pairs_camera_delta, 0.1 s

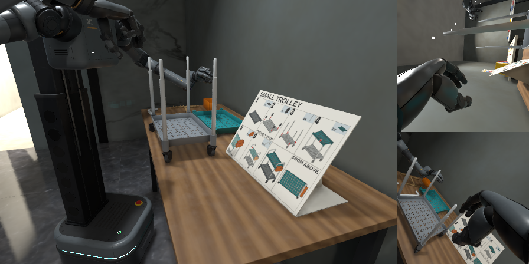R -197 -238 608, 26 75 61, 60 -63 50, 50, tips 17 13 123, 27 80 125, 6 80 125, -13 40 66. L 71 -308 1258, 78 42 -46, 29 40 87, 30, tips 17 -24 123, 26 -70 124, 6 -70 124, -13 -40 67. Base. Camera 413, 0 -94 -35

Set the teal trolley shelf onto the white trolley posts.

R: position x=+0 y=+0 z=+0 rotation rx=+0.5 ry=-0.2 rz=+0.0 grip=-1 thumb thumb_x=+0 thumb_y=+0 thumb_z=+0 index index_x=+0 index_y=+0 index_z=+0 middle middle_x=+0 middle_y=+0 middle_z=+0 ring ring_x=+0 ring_y=+1 ring_z=-1 | L: position x=+31 y=-7 z=+11 rotation rx=-3.0 ry=-7.9 rz=+4.0 grip=+1 thumb thumb_x=+0 thumb_y=+0 thumb_z=+0 index index_x=+0 index_y=+0 index_z=+0 middle middle_x=+0 middle_y=+0 middle_z=+0 ring ring_x=+0 ring_y=+0 ring_z=+1 | base forward=+0 left=+0 turn_left=+0.0
